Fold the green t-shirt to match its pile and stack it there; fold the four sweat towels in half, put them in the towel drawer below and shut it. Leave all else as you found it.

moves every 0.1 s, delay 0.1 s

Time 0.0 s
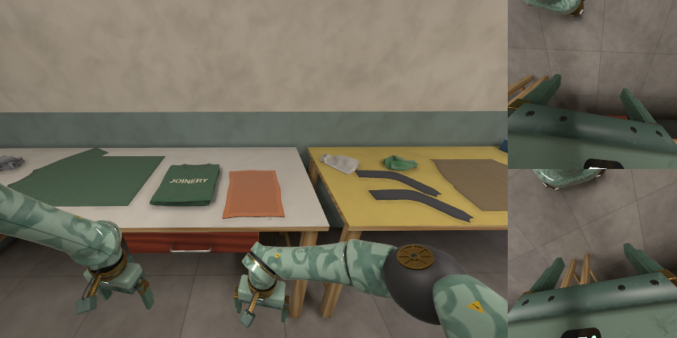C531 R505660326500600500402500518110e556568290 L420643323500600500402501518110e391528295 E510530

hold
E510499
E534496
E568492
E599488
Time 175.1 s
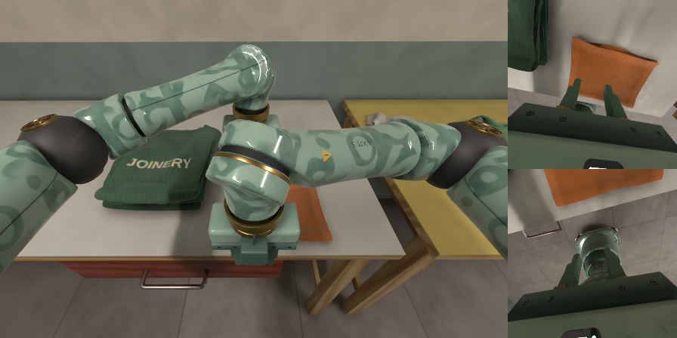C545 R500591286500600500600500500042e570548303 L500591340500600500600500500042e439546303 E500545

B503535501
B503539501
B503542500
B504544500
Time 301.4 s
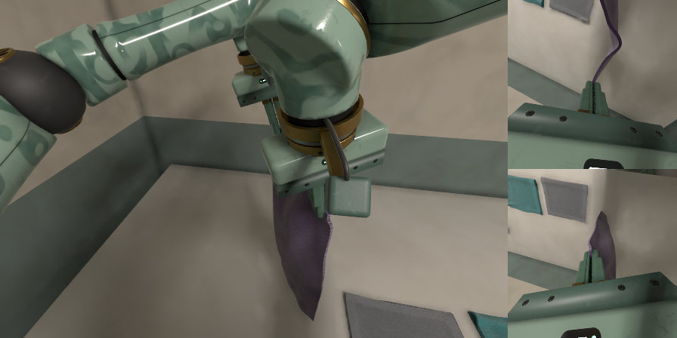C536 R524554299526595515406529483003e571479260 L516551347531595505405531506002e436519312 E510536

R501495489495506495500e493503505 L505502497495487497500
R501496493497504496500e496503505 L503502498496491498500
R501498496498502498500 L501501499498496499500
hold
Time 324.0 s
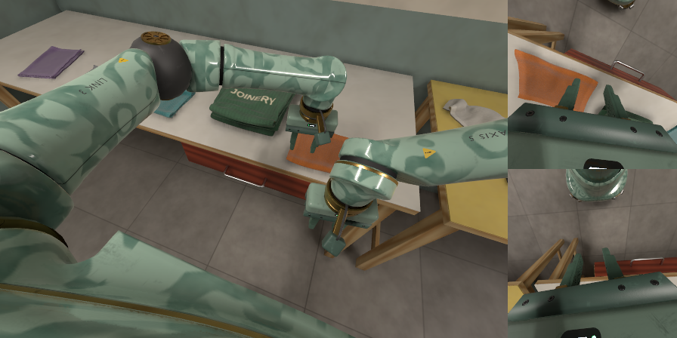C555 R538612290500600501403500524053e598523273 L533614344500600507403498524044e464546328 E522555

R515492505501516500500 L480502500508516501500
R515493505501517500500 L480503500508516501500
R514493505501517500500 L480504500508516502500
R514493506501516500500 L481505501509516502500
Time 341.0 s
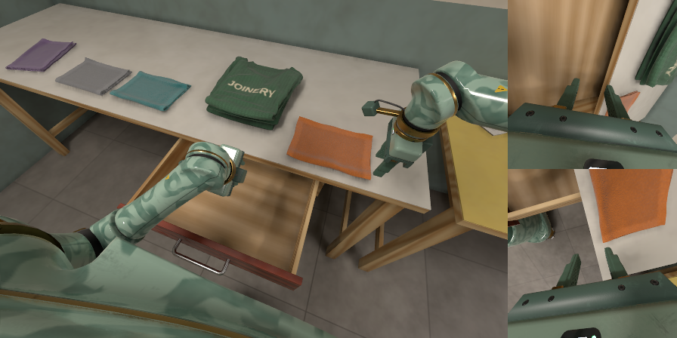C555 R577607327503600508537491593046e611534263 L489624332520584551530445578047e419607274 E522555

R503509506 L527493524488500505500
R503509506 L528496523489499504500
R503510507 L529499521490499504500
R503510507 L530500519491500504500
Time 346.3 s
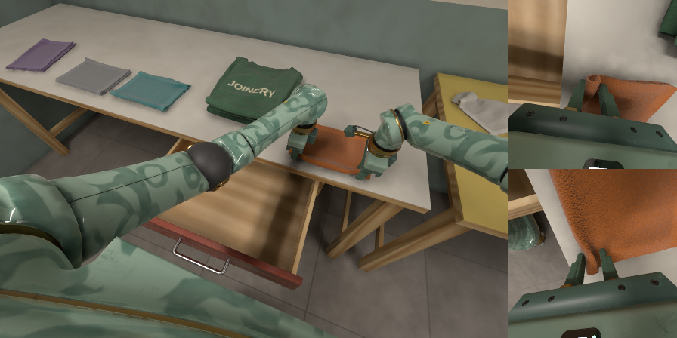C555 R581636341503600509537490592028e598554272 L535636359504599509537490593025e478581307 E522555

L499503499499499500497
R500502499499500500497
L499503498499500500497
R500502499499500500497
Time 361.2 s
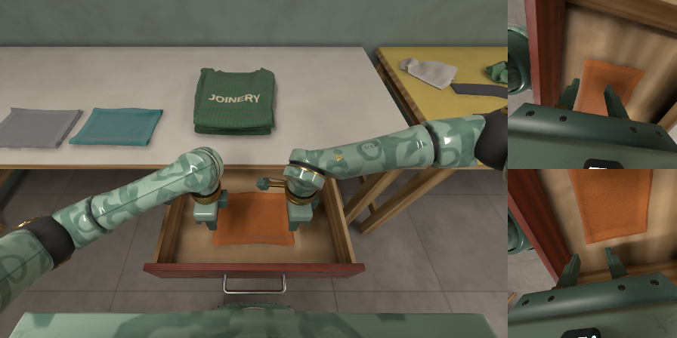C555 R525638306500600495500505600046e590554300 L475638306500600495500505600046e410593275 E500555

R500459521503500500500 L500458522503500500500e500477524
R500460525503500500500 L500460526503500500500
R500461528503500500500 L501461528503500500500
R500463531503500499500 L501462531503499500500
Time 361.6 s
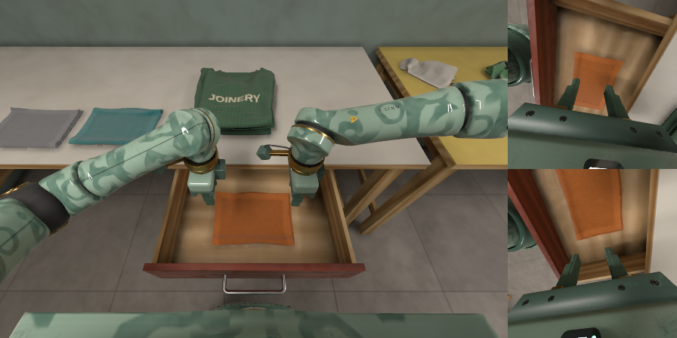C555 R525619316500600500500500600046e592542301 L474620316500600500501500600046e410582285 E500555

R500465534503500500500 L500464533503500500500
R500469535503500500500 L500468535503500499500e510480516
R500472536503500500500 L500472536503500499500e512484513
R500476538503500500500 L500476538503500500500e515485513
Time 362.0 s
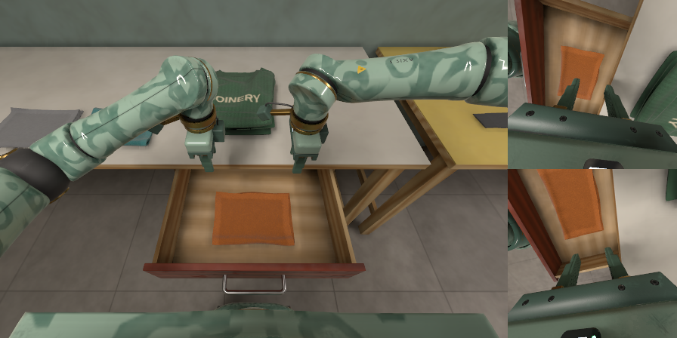C555 R525606329500600504500496600046e591533302 L475606329500600504500496600046e412571294 E500555

R500479540 L500478540503500500500e518486513
R500481542502500500500 L500481542503500500500e522488512
R500484542502500500500 L500484543e525490511
R500488535502500500500 L500488535502500500500e523492508
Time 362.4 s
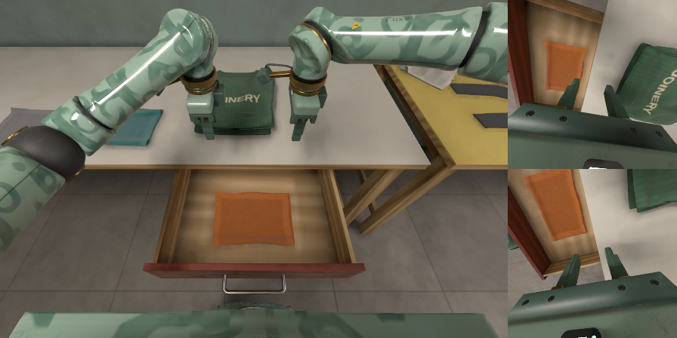C555 R525596349500600507500493600046e585528304 L475596349500600507500493600046e420565300 E500555

R500493525502500500500 L500493524502500500500
R500496512 L499497512
hold
L500500500
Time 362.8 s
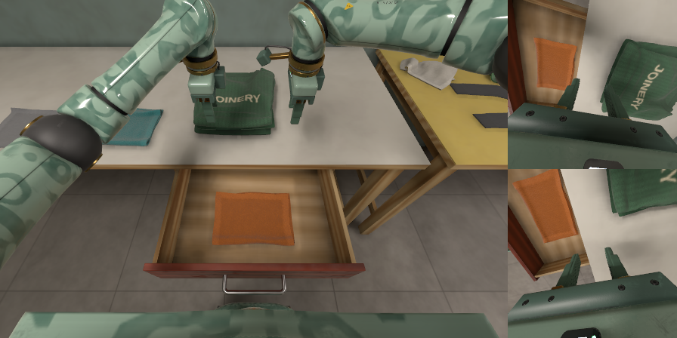C555 R525594358500600508500492600046e579527306 L474593358500600508500492600046e428562303 E500555

hold
hold
B500504500
B500510500
R499499500 B500518500
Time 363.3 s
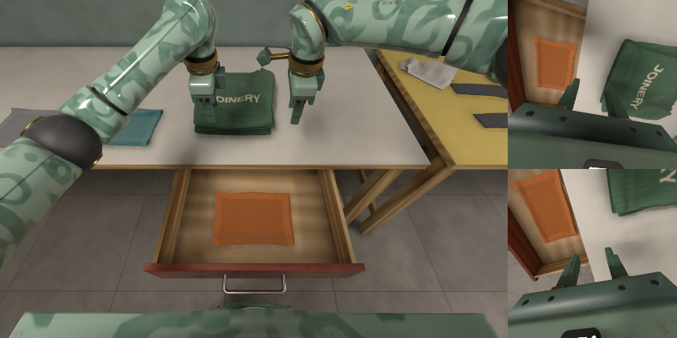C555 R525594358500600509500491600046e578527305 L474593358500600509500491600046e427562303 E500555

B500525500
B501532500
B501538500
B500544500
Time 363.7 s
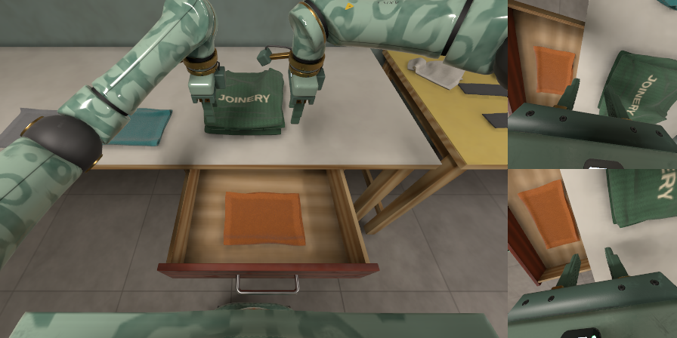C555 R525594358500600509500491600046e578527306 L474593358500600509500491600046e427562303 E500555

B500549499
B501553499
B501557500
B501560500
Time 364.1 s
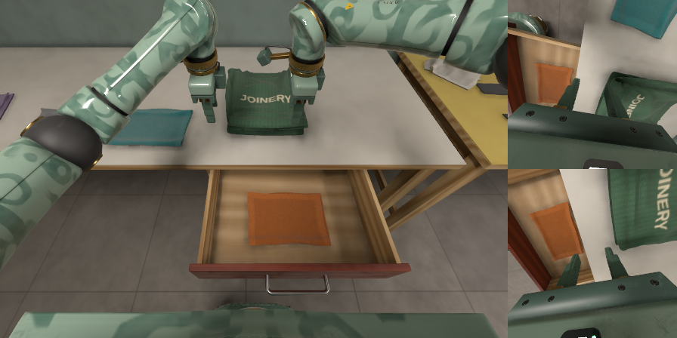C555 R526594358500600509500491600046e579527306 L474593358500600509500491600046e428562303 E500555

B501563500
B501564500
B501564499
B501563499
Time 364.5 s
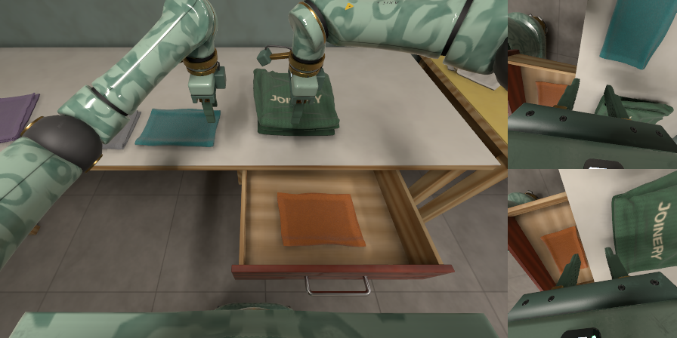C555 R526594358500600509500491600046e579527306 L475594358500600509500491600046e428562303 E500555

B500562500
B500560500
B501557500
B501554500
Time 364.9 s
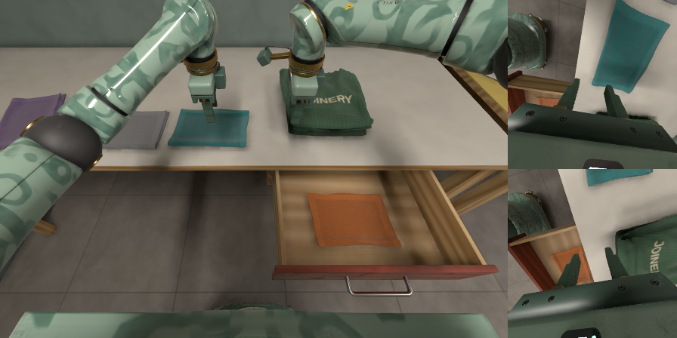C555 R526594358500600509500491600046e579527306 L475594358500600509500491600046e428562303 E500555

B501549499
B500544499
B500538500
B500531500
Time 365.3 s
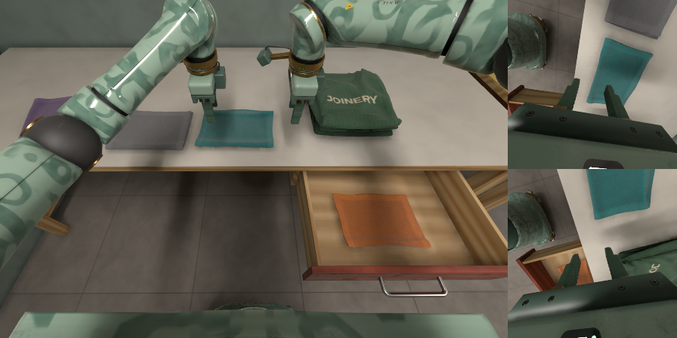C555 R526594358500600509500491600046e579527305 L475594358500600509500491600046e428562302 E500555

B501525500
B500518500
B500510500
hold
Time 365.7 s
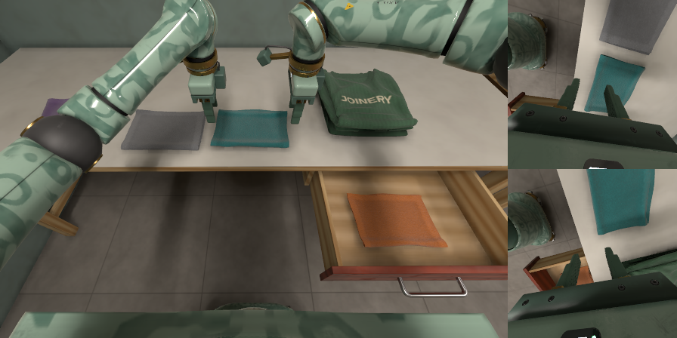C555 R526594358500600509500491600046e579527305 L475594358500600509500491600046e428562302 E500555

hold
hold
hold
hold
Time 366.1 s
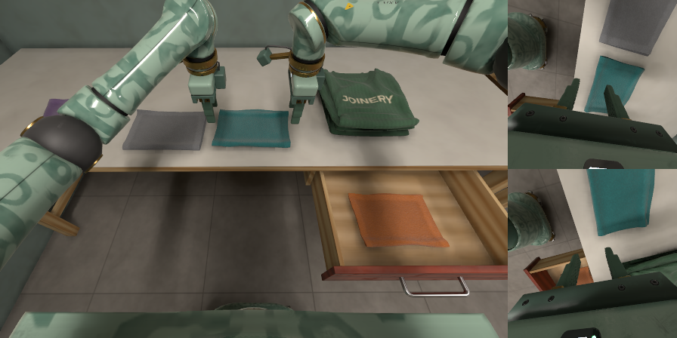C555 R525594358500600509500491600046e578527305 L474594358500600509500491600046e427562303 E500555

hold
hold
R500501500 L500501500
R500507500e500505502 L500507500e491496504
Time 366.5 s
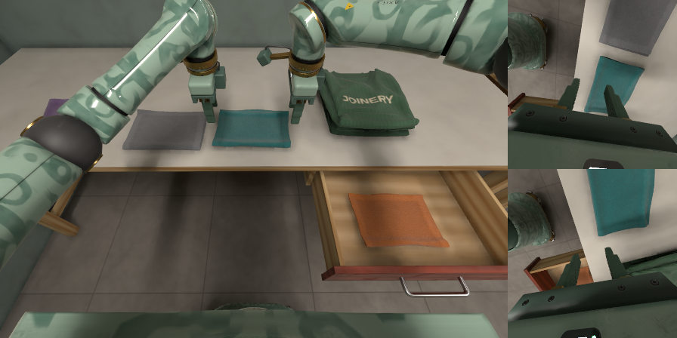C555 R526594358500600509500491600046e579527305 L475594358500600509500491600046e428562303 E500555

R500516500e502513504 L500516500e484497508
R500523500499500500500e503519506 L499523501e484503509
R500526500e503521506 L500525501e487507508
R500524499e504520506 L500523499e489508507
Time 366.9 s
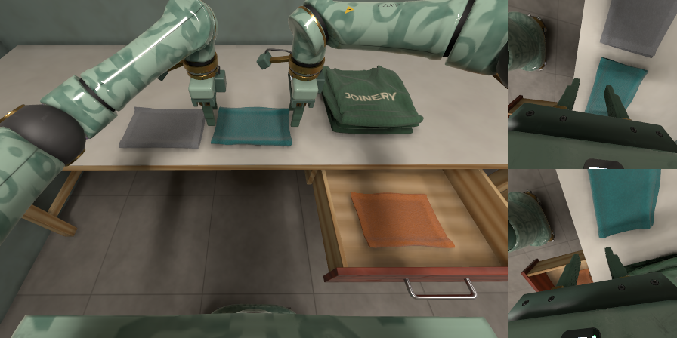C555 R526595356500600508500492600046e579527305 L475595356500600509501491600046e423557303 E500555

R500519499e504517505 L500519498e490507507
R500514499501500500500e505514505 L499514499e490505507
Re505509503 L500506499e492499507
Le495495504
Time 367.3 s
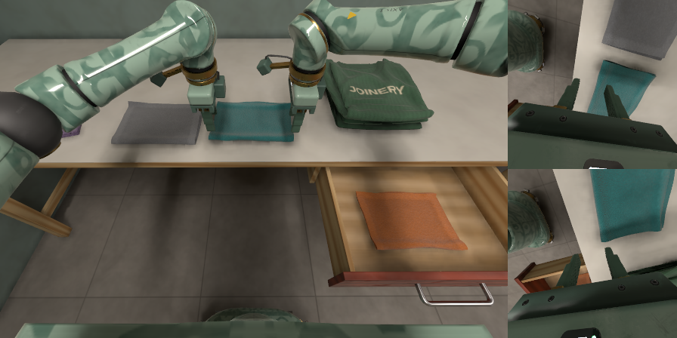C555 R525595352500600508500492600046e581526303 L475595352500600509501491600046e418551302 E500555

hold
R500499498
hold
hold
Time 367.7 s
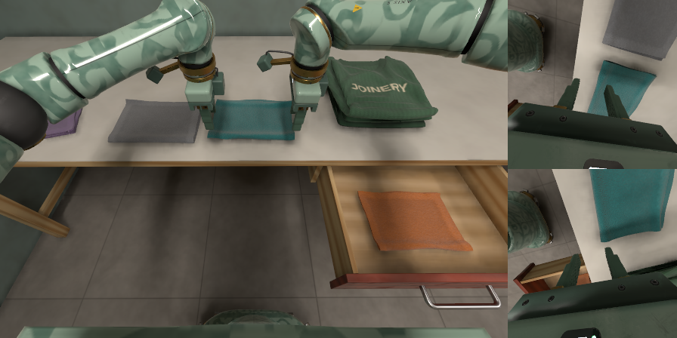C555 R526593351500600509500491600046e582524303 L475593351500600509501491600046e417547302 E500555

R499506504 L499505504500499500500
R498514510 L498513510
R498519514 L497519514
R497521515 L496521515
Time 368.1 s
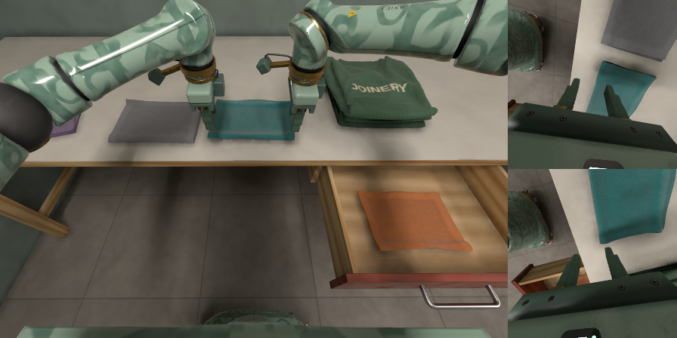C555 R525596353500600508500492600046e580527304 L474596354500600508500492600046e418549303 E500555

R497520515 L496520514
R497520515 L497519514
R498515511 L498514511
L499506505
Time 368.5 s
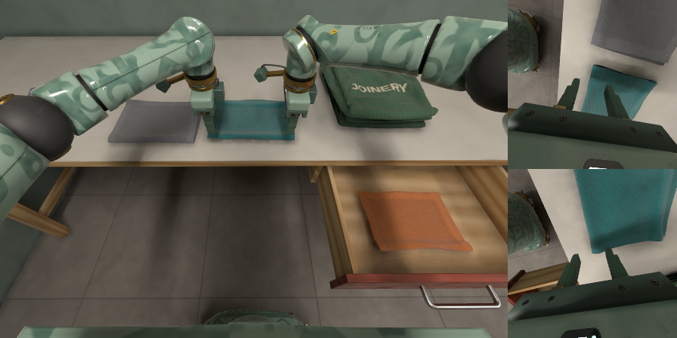C555 R524604359500600508500492600046e573533305 L473604359500600508500492600046e423554302 E500555

L500500500501499500500
hold
R500499500
R500503501 L500503501
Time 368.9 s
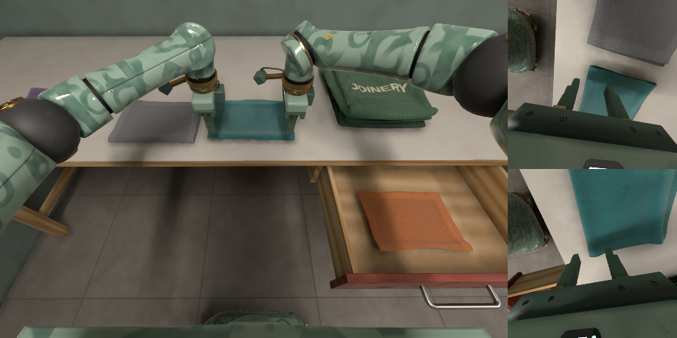C555 R524607361500600508500492600046e572535306 L473606361500600509499491600046e424555303 E500555

R500507502 L501507503
R501513503 L503513505
R501518504 L504518506
R500520503 L503520505
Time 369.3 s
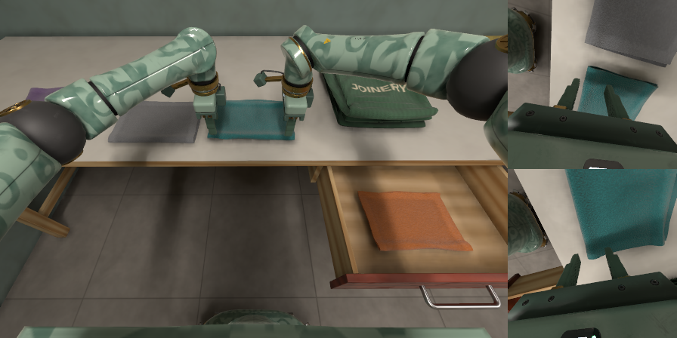C555 R524610362500600508500492600046e571537306 L473610363500600508499492600046e426556303 E500555

R499520502 L502520503
R500517501 L500518501
R500513500 L501513500
R500508500 L501507499
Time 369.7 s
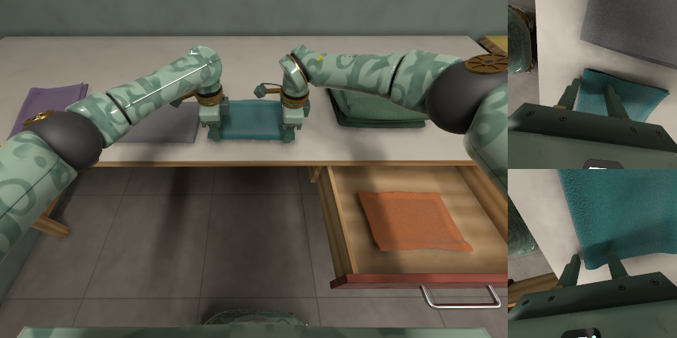C555 R524618364500600508500492600046e568543306 L474618364500600508499492600046e430560302 E500555

L500503499
hold
L500502500500500500497
L500502500499500500490
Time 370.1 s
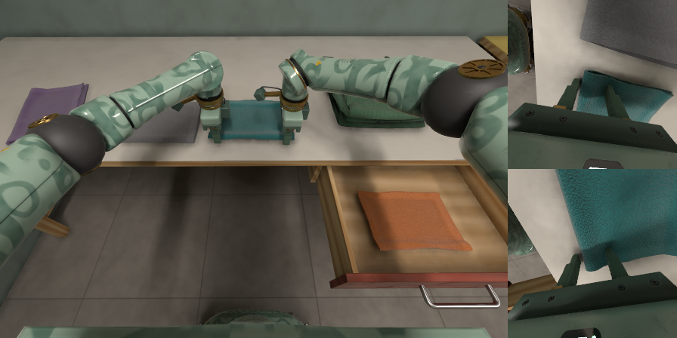C555 R524620364500600509500491600046e568544306 L474620365500600509499491600046e430561302 E500555

L500502499499500499504
L500502499499500499509
R500503499499499500497 L500502500499500500497
L500502500
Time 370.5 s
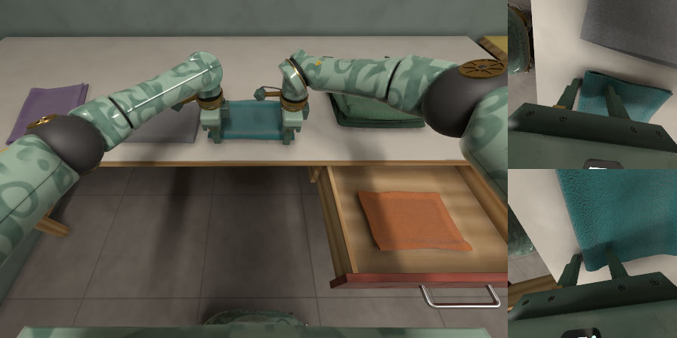C555 R524620364500600509500491600046e568544306 L474620365500600509499491600047e430561302 E500555

R500503499499500500500 L500502499500500500497
hold
L500502499499500500497
R500503498499500500497
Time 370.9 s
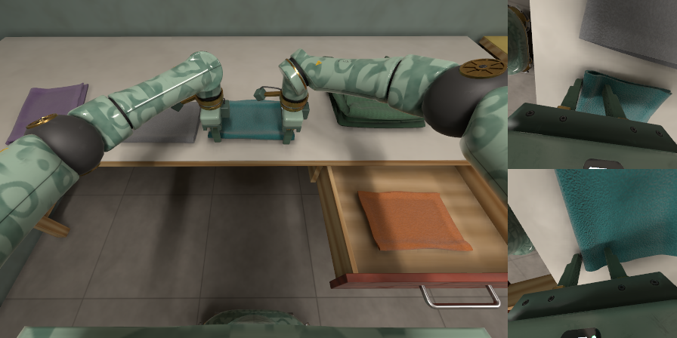C555 R524620364500600510500490600043e568543306 L475620365500600510499490600039e430561302 E500555

L500502499499500500497
R500503498499500500497
L500502498499500500497
R500503498498500500497
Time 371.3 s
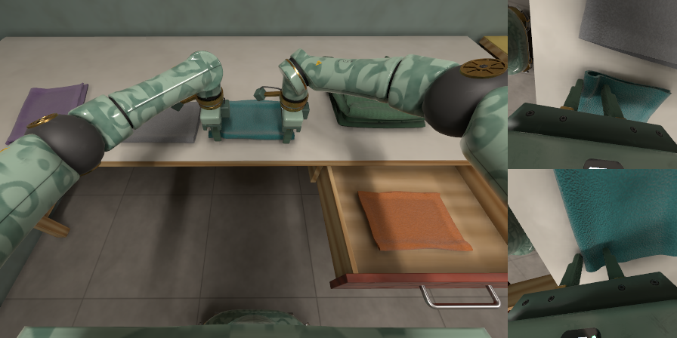C555 R524620364500600510500490600038e568543306 L475620365500600510499490600034e430561302 E500555

L499502499499500500497
R500504498499500500497
L500502499499500500497
R500503498499500500497
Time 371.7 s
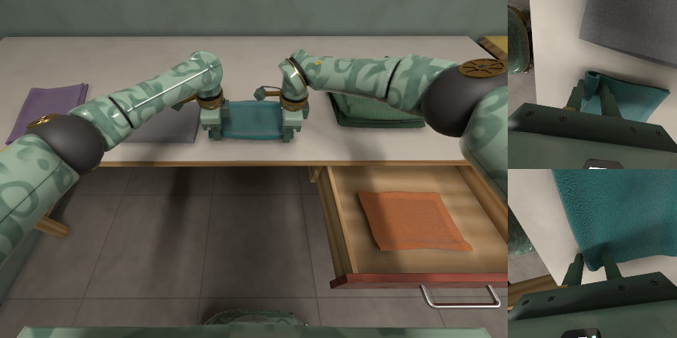C555 R524620364500600509500491600034e568543306 L474620365500600509499491600029e430561302 E500555

L500502499499500500497
R500504498498500500497
L500503498499500500497
R500504497499500500497
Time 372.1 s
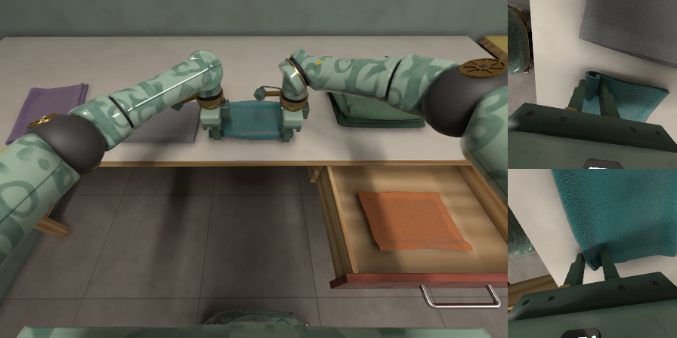C555 R524620365500600510500490600029e568543306 L474620365500600509499491600025e430561302 E500555

hold
R501504498499500500497
hold
R500504498498500500497
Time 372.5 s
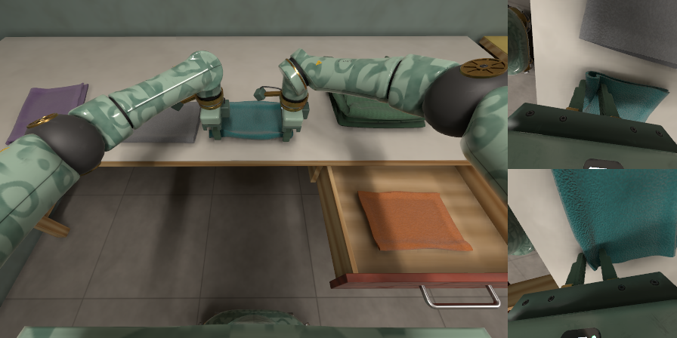C555 R524620364500599510500490599025e568543306 L475620365500600509499491600024e430561302 E500555

hold
R500504497499500500497
hold
R501504498498500500497
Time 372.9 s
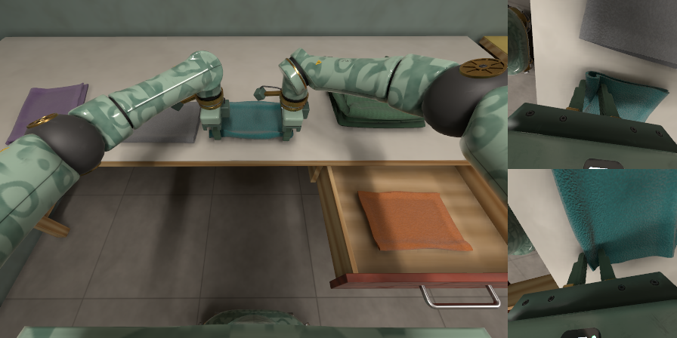C555 R524620364500600510500490600022e568543306 L475620365500600509499491600023e430561302 E500555

hold
R500504498499500500497
hold
hold
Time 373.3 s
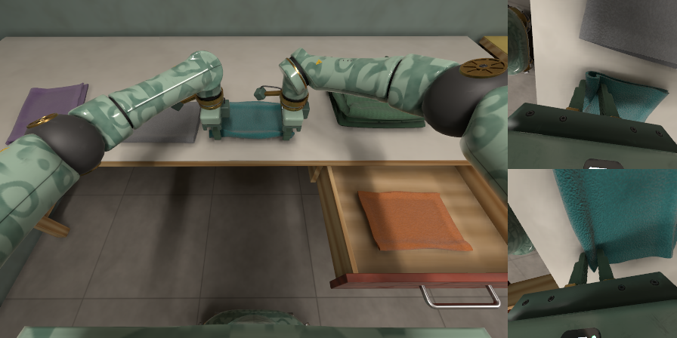C555 R524620364500600510499490600018e568543306 L475620365500600509499491600023e430561302 E500555

hold
hold
R500505498498500500491 L500503499499500500490
R500505498498500500491 L500503499499500500490
R500505497499500500494 L499503499499500500491
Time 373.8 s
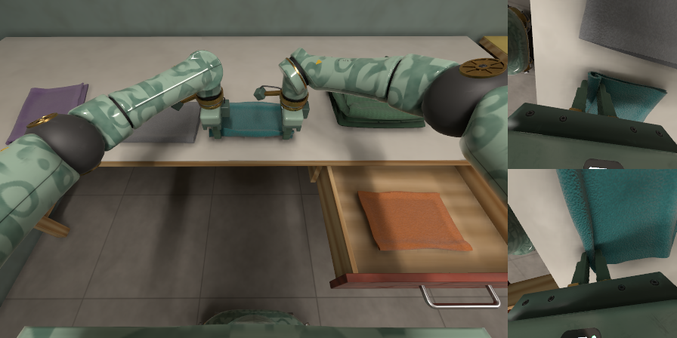C555 R524619365500600510499490600012e568543306 L475620365500600509499491600018e430561302 E500555

R501505497499500500494 L499503499499500500492
L499504499499500500494
L499504499499500500494
L498504499499500500495
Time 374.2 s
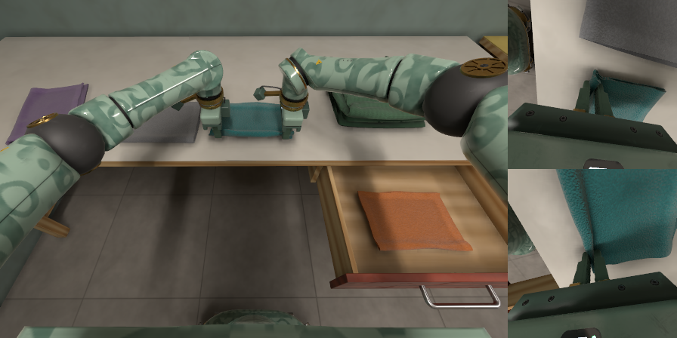C555 R524619364499600510499490600009e568543306 L475620365501600509500491600010e430561302 E500555

L498504499499500500495
L498504499499500501495
hold
hold
R501496500 L498495500
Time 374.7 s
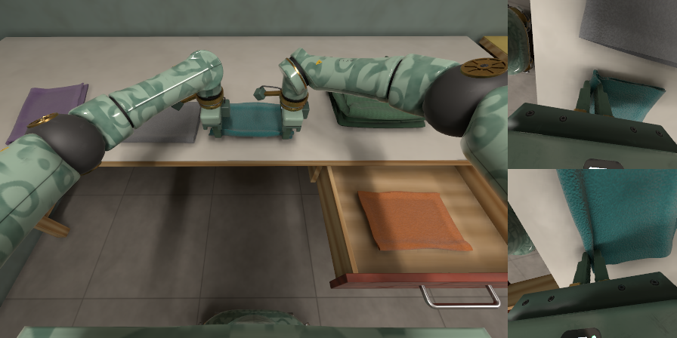C555 R524619364499600510499490600009e568543306 L475620365500600509500491600009e430561302 E500555

R501486501 L499485501
R501473502 L498472502
R502463502 L498462501500499500500
R501459502 L499459501
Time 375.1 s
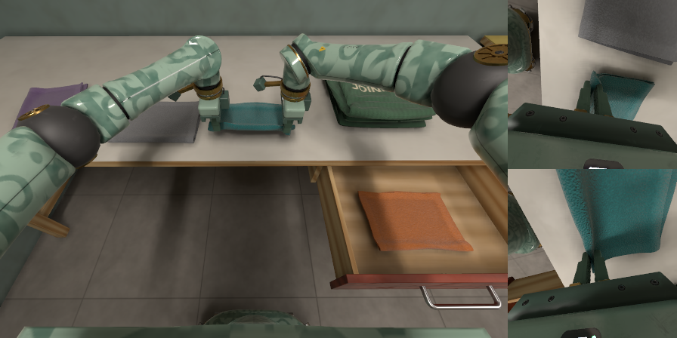C555 R524611365499600509499491600009e569539306 L475611365500600509499491600008e429558302 E500555

R501460503 L499460502
R502461502 L499460502
R502461500 L499460500
R501459495 L499459495500500500500
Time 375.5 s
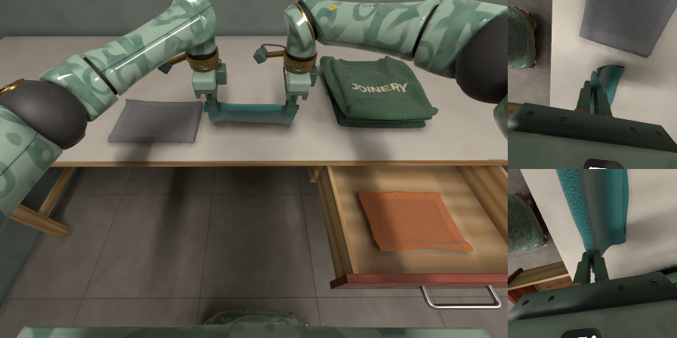C555 R524597366499600509499491600009e569530306 L475597366500600509499491600008e429549304 E500555

R501458490 L499458490
R501460483 L499459483
R501465478 L499464477
R502476475 L499476474499500500500
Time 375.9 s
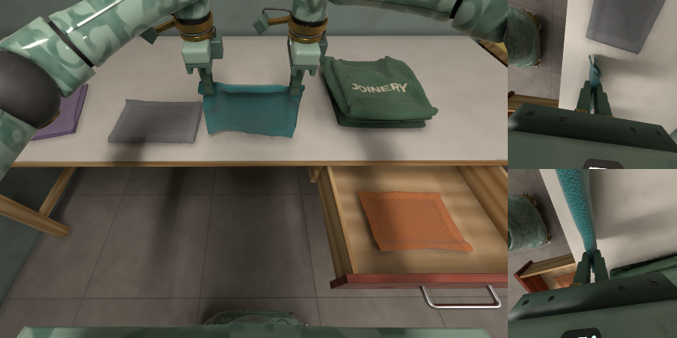C555 R524578361499600509499491600009e573519304 L475577361500600509499491600008e425540305 E500555

R501488472 L499488472
R501495469 L499495468
R501497465 L499497464
R501497459 L500497460
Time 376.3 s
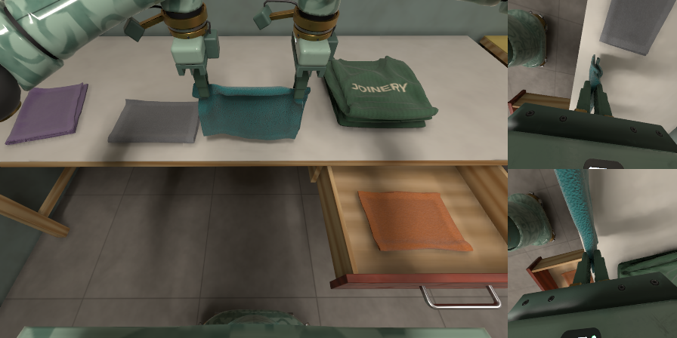C555 R524573348499600509499491600009e581513300 L475573348501600509499491600008e417536303 E500555

R501498457499501499500 L500498458
R501499464 L499499464
R501499474 L499499474
R501500486 L499499486
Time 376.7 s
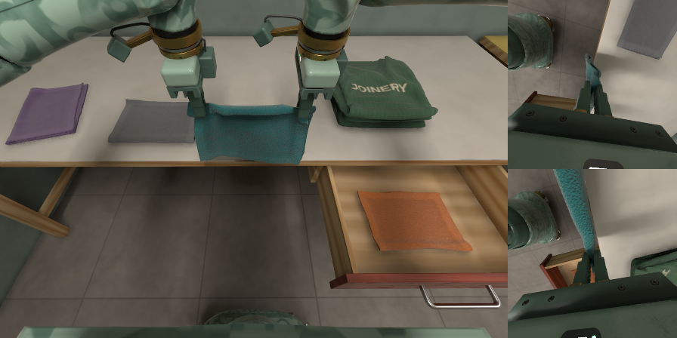C555 R524572333500600509500491600009e588511297 L475572333501600509499491600008e409533300 E500555

R501500495
L499500498
hold
hold
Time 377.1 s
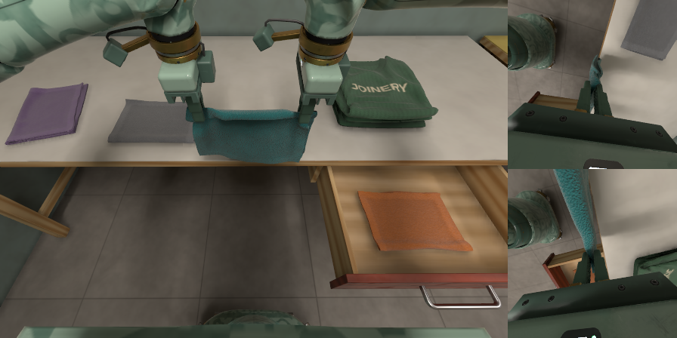C555 R524572331500600508500492600009e590510296 L475572330501600509499491600008e407532299 E500555

B500496500
B500490500
R502500499 B500482500
B500474500
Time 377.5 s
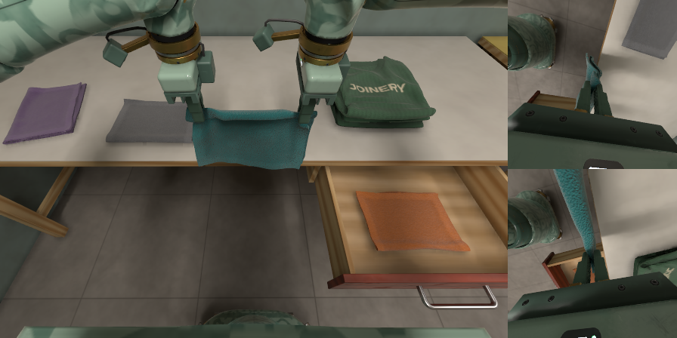C555 R524572331500600508500492600009e589510296 L475572330501600509499491600008e407532299 E500555

B500468501
B500462501
B500456500
L501499500 B500450500
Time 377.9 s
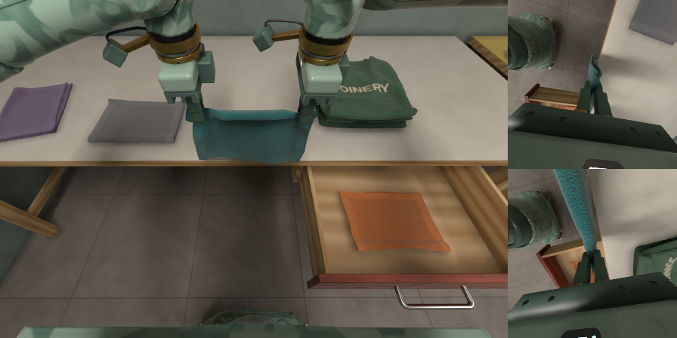C555 R524572331500600508500492600009e587511296 L475572330501600509499491600008e405532299 E500555

B499446500
B499443501
B500440501
B500437501
